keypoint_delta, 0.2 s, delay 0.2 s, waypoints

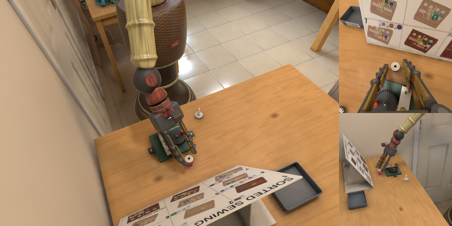R -1 651 324, 36 82 -44, -77 0 -64, 42. Camera 714, -7 79 60, 100 9 0

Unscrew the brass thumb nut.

R478435528464530544464530544
